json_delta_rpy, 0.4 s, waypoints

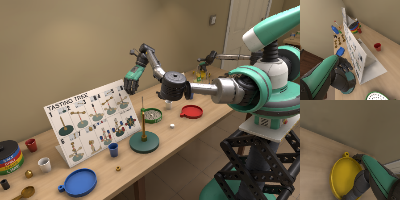R 690 -402 812, -1 0 -100, 91 -42 -1, 96, tips 16 -28 114, 21 119 117, 4 117 120, -12 115 117, -28 115 95. L 547 430 1025, 0 -1 -100, 5 -100 1, 30, tips 15 -24 124, 21 -69 125, 4 -70 125, -12 -70 121, -28 -72 109. Base. Camera -284 1018 1556, 66 -56 -51, -66 -75 -3

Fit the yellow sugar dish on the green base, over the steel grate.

{"right": {"position": {"x": -0.1, "y": 0.1, "z": 6.3}, "rotation": {"roll": -0.4, "pitch": -0.2, "yaw": 0.5}, "thumb": {"thumb_x": 0.1, "thumb_y": 25.6, "thumb_z": 9.8}, "index": {"index_x": 0.0, "index_y": -16.3, "index_z": 5.2}, "middle": {"middle_x": 0.0, "middle_y": -6.9, "middle_z": 0.1}, "ring": {"ring_x": 0.0, "ring_y": -2.4, "ring_z": 1.2}, "little": {"little_x": 0.2, "little_y": -4.8, "little_z": 3.8}}, "left": {"position": {"x": 0.0, "y": -0.4, "z": 0.0}, "thumb": {"thumb_x": -0.1, "thumb_y": 0.7, "thumb_z": 0.0}, "middle": {"middle_x": 0.0, "middle_y": -0.1, "middle_z": 0.0}, "ring": {"ring_x": 0.0, "ring_y": -0.1, "ring_z": 0.0}, "little": {"little_x": 0.0, "little_y": -0.2, "little_z": 0.0}}, "base": {"forward": 0.1, "left": -0.2, "turn_left": 0.0}}
